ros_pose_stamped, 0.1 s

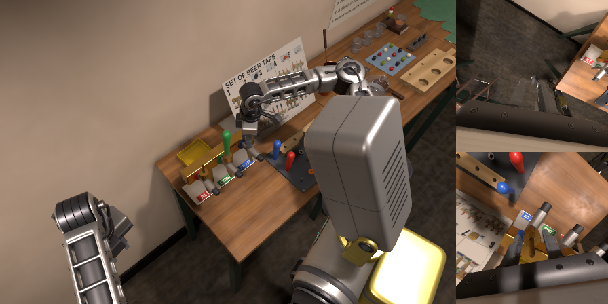R 459 -223 187, 0 0 -100, -52 85 0, 42. L 460 315 353, 0 0 -100, 0 -100 0, 26. Base. Camera 119 333 1052, 35 -45 -82, -81 -59 -3
right_pose: {position: {x: 0.4586, y: -0.2227, z: 0.1873}, orientation: {x: 0.272, y: -0.962, z: -0.001, w: 0.002}}
right_gripper: {position: 0.0416}
left_pose: {position: {x: 0.4597, y: 0.3151, z: 0.3534}, orientation: {x: 1.000, y: 0.000, z: 0.001, w: 0.001}}
left_gripper: {position: 0.0262}
base: {forward: 0.0000, left: 0.0000, turn_left: 0.000}

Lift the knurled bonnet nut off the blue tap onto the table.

right_pose: {position: {x: 0.4585, y: -0.2230, z: 0.1875}, orientation: {x: 0.039, y: -0.999, z: -0.001, w: 0.002}}
left_pose: {position: {x: 0.4597, y: 0.3153, z: 0.3534}, orientation: {x: 1.000, y: 0.000, z: 0.001, w: 0.001}}
